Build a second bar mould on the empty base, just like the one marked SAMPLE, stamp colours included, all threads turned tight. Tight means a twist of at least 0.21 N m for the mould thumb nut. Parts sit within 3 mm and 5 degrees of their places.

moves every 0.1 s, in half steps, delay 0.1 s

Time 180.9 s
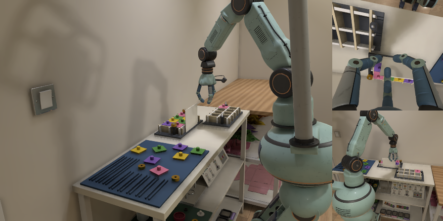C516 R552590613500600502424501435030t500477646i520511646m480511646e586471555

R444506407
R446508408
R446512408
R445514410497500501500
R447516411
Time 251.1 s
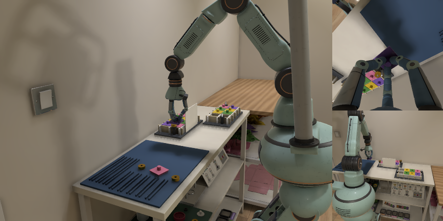C516 R511593557500600499400500509010t500488646i512507646m489507646e569472534

R562476587
R562478587
R562480587503502499500
R563480588
R563482588
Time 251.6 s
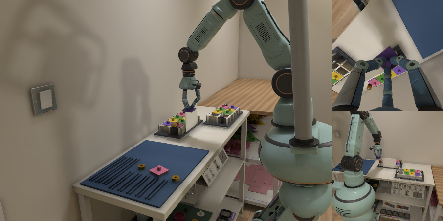C516 R528587581500600500401500511010t500488646i512507646m489506646e579468540

R563486588
R562490590
R562492590501502498500
R563498588
R562504590
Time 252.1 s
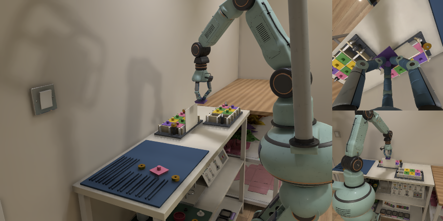C516 R546583606500600500401500511010t500488646i511507646m489506646e586468548

R562512590
R560522586t500513493i484490490m515491491
R558536580t500514492i482489488m517490489
R551550572503502499500
R538564555
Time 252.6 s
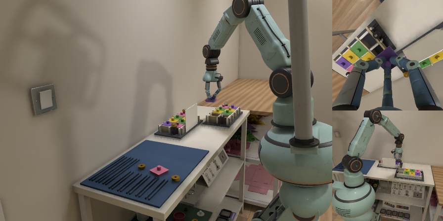C516 R563589629500600500401500511010t500488646i512507646m489507646e589475563

R525572537
R513564518
R505552507
R503534502
R500520500t500510495i487492492m511493494
